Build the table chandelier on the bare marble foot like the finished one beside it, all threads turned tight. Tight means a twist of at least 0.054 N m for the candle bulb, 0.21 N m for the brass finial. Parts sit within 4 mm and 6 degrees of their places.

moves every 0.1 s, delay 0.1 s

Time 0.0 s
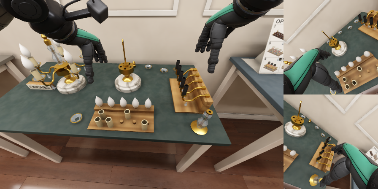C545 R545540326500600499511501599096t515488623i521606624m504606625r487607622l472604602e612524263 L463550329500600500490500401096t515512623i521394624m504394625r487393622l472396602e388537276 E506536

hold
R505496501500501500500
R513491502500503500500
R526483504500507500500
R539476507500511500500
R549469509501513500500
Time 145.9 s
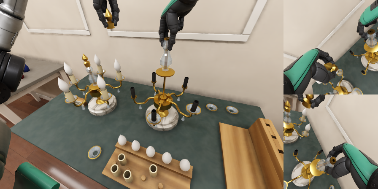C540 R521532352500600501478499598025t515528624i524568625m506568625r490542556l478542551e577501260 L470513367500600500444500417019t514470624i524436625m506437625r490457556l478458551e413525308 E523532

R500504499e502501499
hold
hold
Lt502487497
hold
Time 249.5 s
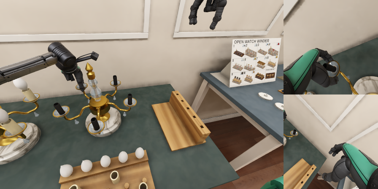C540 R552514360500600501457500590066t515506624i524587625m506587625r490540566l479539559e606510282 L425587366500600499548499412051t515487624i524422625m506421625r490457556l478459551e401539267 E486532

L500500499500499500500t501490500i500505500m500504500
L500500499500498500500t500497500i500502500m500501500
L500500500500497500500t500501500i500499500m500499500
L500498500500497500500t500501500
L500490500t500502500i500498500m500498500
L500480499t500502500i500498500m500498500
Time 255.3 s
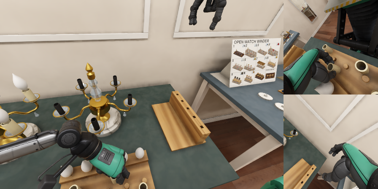C540 R552514361500600501457500590066t515506624i524587625m506587625r490540566l479539559e606510282 L480616278501600500404501527020t515470624i524435625m507435625r490460563l479461557e387559245 E486532

Lr500500497l500500498
Lr500500497l500500498
L500499500
L500491500r500499497l500499498
L500481500
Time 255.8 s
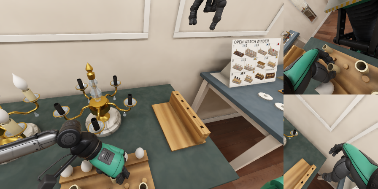C540 R552514361500600501457500590066t515506624i524587625m506587625r490540566l479539559e606510282 L480616278501600500404501527020t515470624i524435625m507435625r491460559l479460553e387559245 E486532

L499467500e495484502
L498456500500499500500r499499499l500499499
L494446503500497500500
L488442507500494500500
L480442513499490500500r500498499
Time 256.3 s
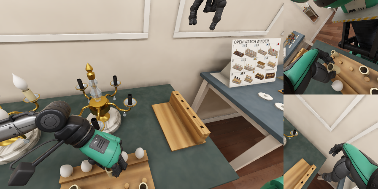C540 R552514361500600501457500590066t515506624i524587625m506587625r490540566l479539559e606510282 L478595279501600501403501524020t515470624i524435625m507435625r490458556l478458551e385552245 E486532

L473446519499486500500e489475487
L467452525499482500500e489476484
L463458530499479501500
L460464534499477501500
L459470538499475500500
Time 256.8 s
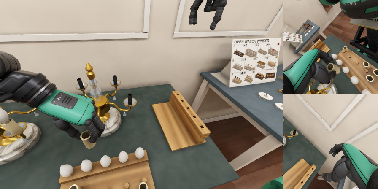C540 R552514360500600500457500590066t515506624i524587625m506587625r490540566l479539559e606510282 L463570291500600500400500495020t515470624i524435625m507435625r490457556l478458551e380540238 E486532

L460476542499474500500
L461480546500473501500
L463484550500472501500e503490507
L466488553500471501500e504490510
L469492555500470500500
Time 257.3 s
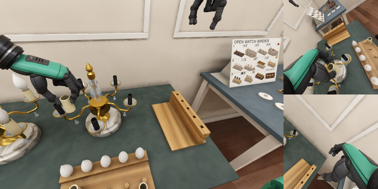C540 R552514361500600501457500590066t515506624i524587625m506587625r490540566l479539559e606511282 L442559314501600498414500449020t515470624i524435625m507435625r490457556l478458551e379536237 E486532

L472495557500470500500
L475498559500471501500
L479501561500471501500
L483504561500472501500e521491532
L487506559500473501500
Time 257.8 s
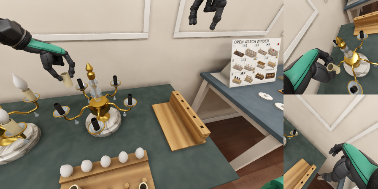C540 R552514361500600501457500590066t515506624i524587625m506587625r490540566l479539559e606510282 L429557343503600497450499413020t515470624i524435625m507435625r490457556l478458551e385533248 E486532

L491507550501478501500
L495508538501483501500
L497507526501489501500
L499507516501493501500
L500505508
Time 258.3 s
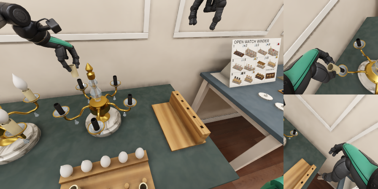C540 R552514361500600501457500590066t515506624i524587625m506587625r490540566l479539559e606510282 L424560364504600498480498402020t515470624i524435625m507435625r490457556l478458551e396530262 E486532

hold
hold
hold
hold
L501506501501500499500
L501512502502500498500
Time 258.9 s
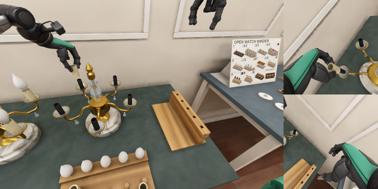C540 R552514361500600501457500590066t515506624i524587625m506587625r490540566l479539559e606510282 L425561365503600498481499402020t515470624i524435625m507435625r490457556l478458551e397530263 E486532

L500513501
L499509500
L500509500
L501512499
L501517499
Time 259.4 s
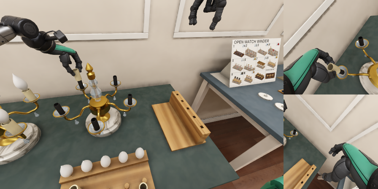C540 R552514361500600501457500590066t515506624i524587625m506587625r490540566l479539559e606510282 L425567366505600500481501402020t515470624i524435625m507435625r490457556l478458551e396533263 E486532

L500521500e498505498
L500522500
L500519500
L501515499
L500510500
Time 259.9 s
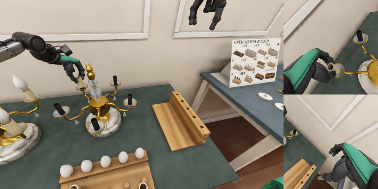C540 R552514361500600501457500590066t515506624i524587625m506587625r490540566l479539559e606510282 L425577366505600500481501402020t515470624i524435625m507435625r490457556l478458551e395537262 E486532

L500505500
hold
hold
L500500500500499500500t500494498i500503499m500503499
L500500500500497500500t500501500i500501500m500501500
L500500500500497500500i500499500m500499500
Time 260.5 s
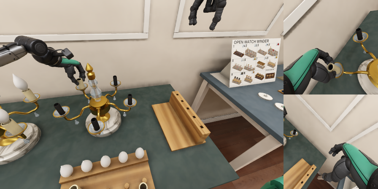C540 R552514361500600501457500590066t515506624i524587625m506587625r490540566l479539559e606511282 L425579366505600500481501402020t515470624i524435625m507435625r490457556l478458551e395538262 E486532

L500499500500497500500t500501500i500498500m500498500
L500491499t500501500i500497500m500497500
L500482498500500500500t500502500i500497500m500497500
L499472489500504500500t500508500i500492500m500492500r500502504l500502502
L499468476500509500500t500508500r500501503l501503503
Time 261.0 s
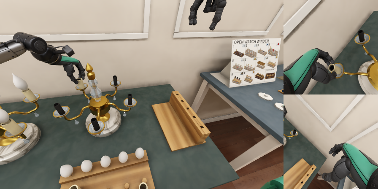C540 R552514361500600500457500590066t515506624i524587625m506587625r490540566l479539559e606510282 L425576366505600500485501401026t515473624i524432625m507432625r490457556l478458551e395536261 E486532

L500473458500517500500r500502506l500502505
L502485443500524501500r500500504e472499463
L505496436499527501500r500500504l500500502e472502458
L509502435499529500500r500500502l501500502e477505460
L514507436499530500500r500500502e481508461
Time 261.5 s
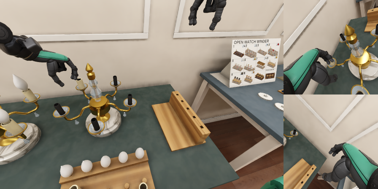C540 R552514361500600501457500590066t515506624i524587625m506587625r490540566l479539559e606511282 L426566344503600500456501410041t515481624i524425625m507425625r490459563l478461556e384535247 E486532

L518509438500531500500l500500502e486506466
L522512440499532500500r500501501l500500502e490506472
L526514442499532500500r500501501e493505477
L531516445499532500500r500501501
L535518448499533499500
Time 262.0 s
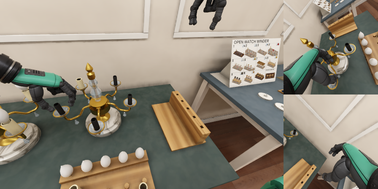C540 R552514361500600501457500590066t515506624i524587625m506587625r490540566l479539559e606510282 L436571313501600499416500445041t515481624i524425625m507425625r490459565l479461559e377538230 E486532

L540520451499533499500
L544521455500532500500
L548521460500531500500e506509520
L550522464500531500500e510510529
L552523468500530499500
